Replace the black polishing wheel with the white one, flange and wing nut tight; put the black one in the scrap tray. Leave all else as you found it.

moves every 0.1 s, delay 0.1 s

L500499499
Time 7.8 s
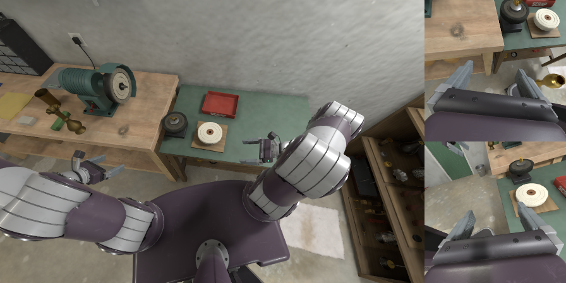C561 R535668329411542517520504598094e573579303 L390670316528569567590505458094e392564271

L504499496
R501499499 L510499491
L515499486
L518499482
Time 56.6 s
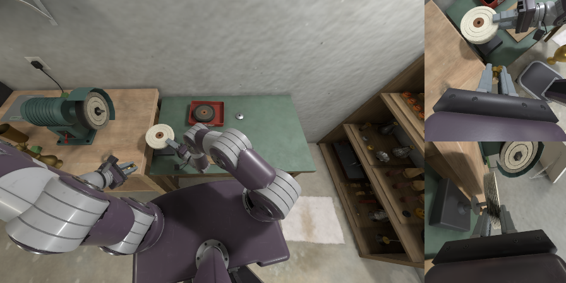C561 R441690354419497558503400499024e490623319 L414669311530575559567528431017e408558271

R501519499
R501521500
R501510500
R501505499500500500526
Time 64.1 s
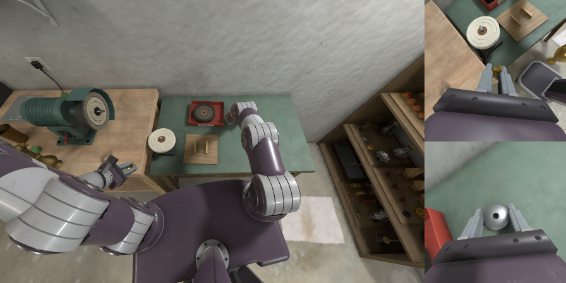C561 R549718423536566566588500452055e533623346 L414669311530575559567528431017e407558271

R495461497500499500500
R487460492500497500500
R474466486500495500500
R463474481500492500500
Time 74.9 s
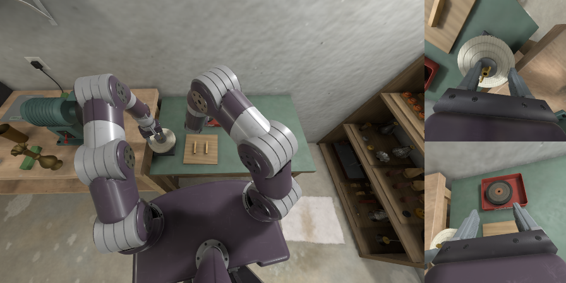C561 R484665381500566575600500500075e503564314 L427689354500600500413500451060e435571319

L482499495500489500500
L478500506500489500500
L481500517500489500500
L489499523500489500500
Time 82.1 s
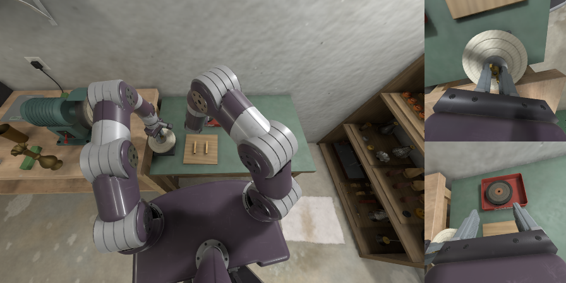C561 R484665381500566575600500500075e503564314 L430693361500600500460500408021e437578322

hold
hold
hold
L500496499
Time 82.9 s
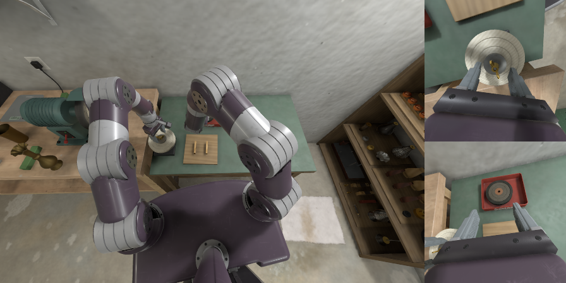C561 R484665381500566575600500500075e503564314 L430687360500600501456501410060e437573320

L510463467510500487500
L511471462511500485500
L511479460511500484500e486476466
Re500501502 L511485460512500484500e485485468
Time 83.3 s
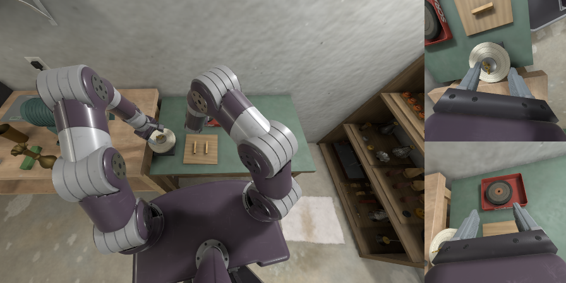C561 R484665381500566575600500500075e503564314 L433672348517597515458521412060e433557306

L512493460512500484500
L512500461512500485500
L511503462512500485500
L510505466510500486500
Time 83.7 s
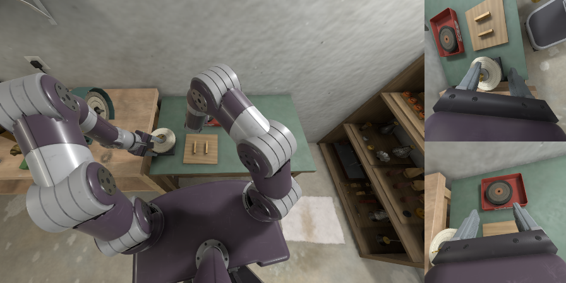C561 R484664381500566575600500500075e503564315 L438668332538587532465545418060e427553293

L508505474508499489500
L507504481506499493500
L504501490503500497500
L503500496
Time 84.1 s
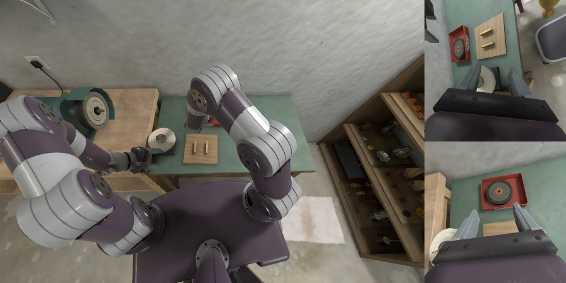C561 R484664381500566575600500500075e503564315 L441670321550575543474560425060e419559287

hold
hold
hold
hold
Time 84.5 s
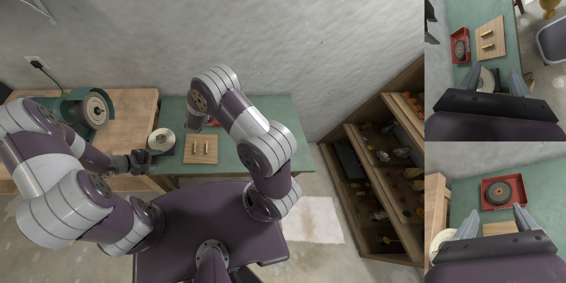C561 R484664381500566575600500500075e503564315 L441671320551574543474561425060e418560287

hold
hold
hold
hold
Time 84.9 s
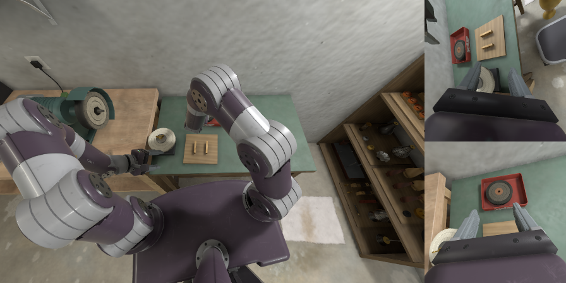C561 R484664381500566575600500500075e503564315 L441671320551574543474561425060e419560287

hold
hold
hold
hold
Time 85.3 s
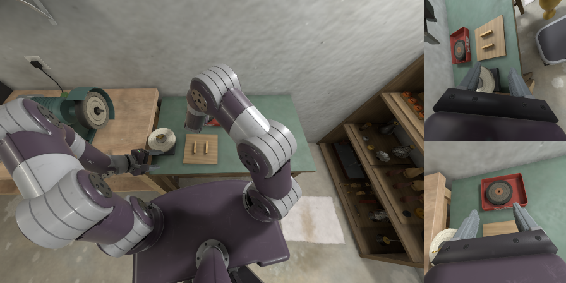C561 R484664381500566575600500500075e503564315 L441671320551574543474561425060e418560287

done
